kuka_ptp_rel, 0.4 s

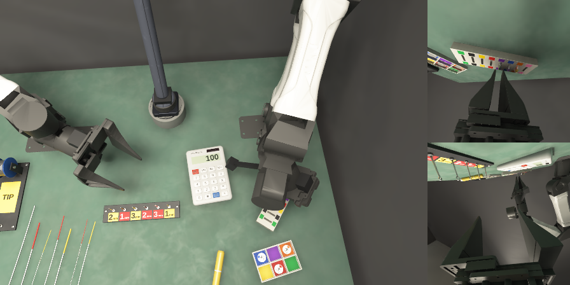R joints 51 -61 173 -11 78 -6, 206 -72 112, 45 88 -18, -89 44 -6, 75. L joints 20 -21 140 51 120 72, 258 280 42, 30 42 -86, -82 58 0, 13. Camera 393 120 701, -38 1 -92, 6 100 -2

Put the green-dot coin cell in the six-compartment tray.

L: PTP_REL {A1 0.00, A2 0.53, A3 1.75, A4 -2.46, A5 0.00, A6 0.09}
L: GRIP(12.8)
